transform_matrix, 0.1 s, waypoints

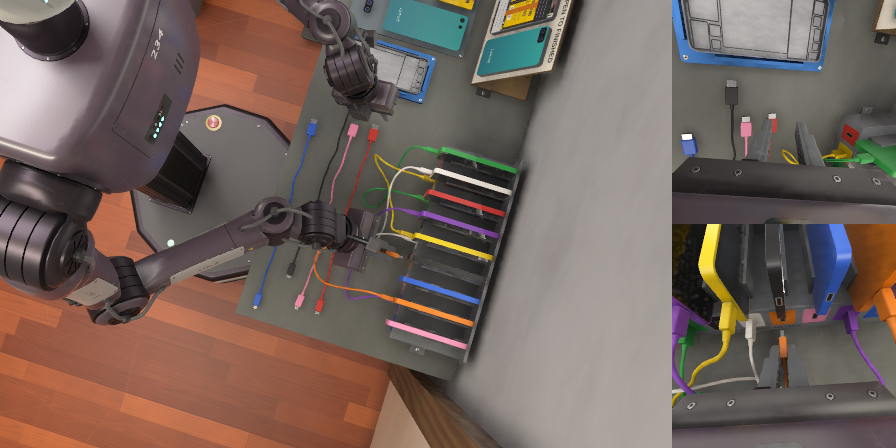R 493 -66 36, 67 1 -74, 2 -100 0, 8. L 391 186 76, 30 0 -95, 95 1 30, 28. Base. Camera 429 -171 1334, -4 10 -99, 95 31 0
right matrix: 0.741 0.019 0.672 0.493 0.014 -1.000 0.013 -0.066 0.672 0.000 -0.741 0.036; gripper: 0.008
left matrix: -0.009 0.953 0.303 0.391 1.000 0.010 -0.002 0.186 -0.004 0.303 -0.953 0.076; gripper: 0.028
base: 0.000 0.000 0.000

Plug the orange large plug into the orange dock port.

right matrix: 0.741 0.018 0.671 0.493 0.013 -1.000 0.013 -0.067 0.671 -0.001 -0.741 0.036; gripper: 0.000
left matrix: -0.010 0.974 0.226 0.391 1.000 0.010 -0.001 0.184 -0.004 0.226 -0.974 0.061
